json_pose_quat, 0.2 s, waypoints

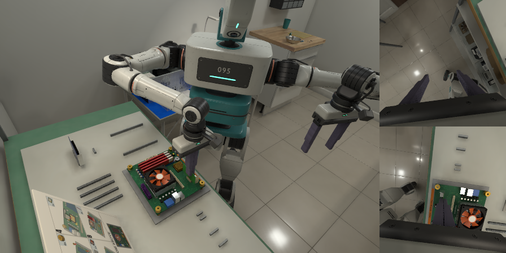R 440 -44 89, 1 1 -100, 76 -65 0, 0. L 300 368 198, 0 0 -100, 45 -89 0, 90. Base. Camera 950 28 703, -77 -13 -63, -23 97 7
{"right": {"position": [0.440, -0.044, 0.089], "rotation": [0.003, -0.908, -0.418, -0.005], "gripper": 0.000}, "left": {"position": [0.300, 0.368, 0.198], "rotation": [0.001, -0.973, -0.230, -0.001], "gripper": 0.090}, "base": [0.000, 0.000, 0.000]}

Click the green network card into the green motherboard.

{"right": {"position": [0.439, -0.045, 0.089], "rotation": [0.002, -0.908, -0.418, -0.001], "gripper": 0.010}, "left": {"position": [0.299, 0.368, 0.199]}}
